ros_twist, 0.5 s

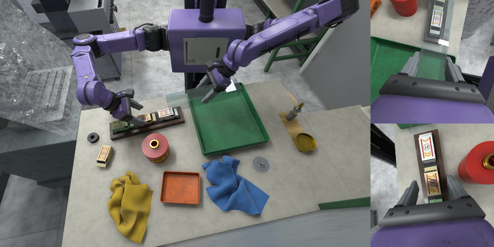R 443 -271 87, -16 51 -85, 96 29 0, 72. L 364 -13 131, 17 -57 -81, -96 -29 0, 62. Base. Camera 822 -58 683, -50 -4 -87, -3 100 -2

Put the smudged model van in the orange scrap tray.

right_twist: {linear: {x: -0.009, y: 0.021, z: -0.052}, angular: {x: 0.00, y: 0.00, z: 0.00}}
right_gripper: {position: 0.072}
left_twist: {linear: {x: 0.000, y: 0.000, z: 0.000}, angular: {x: 0.00, y: 0.00, z: 0.00}}
left_gripper: {position: 0.052}
cmd_vel: {linear: {x: 0.000, y: 0.000}, angular: {z: 0.000}}
